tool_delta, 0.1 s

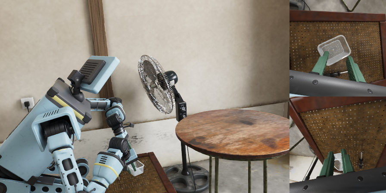R -121 680 1191, 20 89 41, -92 31 -24, 19. L -143 668 1391, 39 91 -16, -10 -14 -99, 45. Camera 1176, -2 24 97, 100 8 0

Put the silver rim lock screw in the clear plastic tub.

R500500500 L500500478500499500500
